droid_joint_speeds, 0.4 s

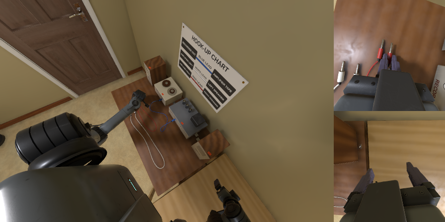R joints -27 -8 7 131 2 -83 -12, 337 -269 141, 34 0 -94, 1 -100 0, 94. L joints -14 21 12 91 19 -73 59, 339 573 31, 5 48 -88, 99 -10 0, 13. Torso joints 595. Base. Head 49 66. Camera 199 45 865, 27 31 -91, 75 -66 0

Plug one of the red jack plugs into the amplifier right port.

[0.00, 0.00, 0.00, 0.00, 0.00, 0.00, 0.00, 0.00, -0.29, 0.03, -0.12, 0.60, -0.06, -0.12, -0.18, 1.00, 0.000, 0.000, 0.000, 0.000, 0.00, 0.00]
